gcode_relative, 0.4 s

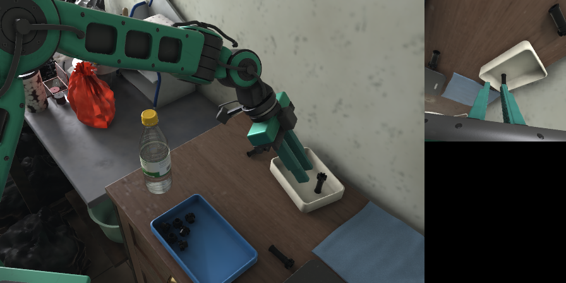R 774 424 85, 56 -14 -81, 28 96 3, 25. Camera 636 -154 720, -7 71 -70, 99 10 0

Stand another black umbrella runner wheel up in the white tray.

G91 G1 X-7.5 Y-43.9 Z11.6 A7.0 B13.6 C-4.3 S59.9
